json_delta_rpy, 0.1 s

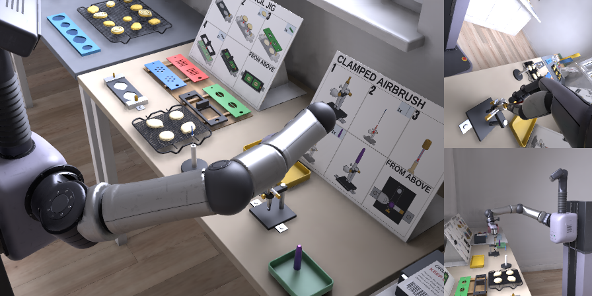R 514 -221 144, 0 1 -100, -11 99 1, 1, tips 13 32 104, 19 43 105, 5 49 105, -8 36 47. Base. Camera -240 -892 972, 53 59 -61, 74 -68 -1

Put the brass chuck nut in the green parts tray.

{"arm": {"position": {"x": 0.0, "y": 0.3, "z": 4.8}, "grip": 0.00}}
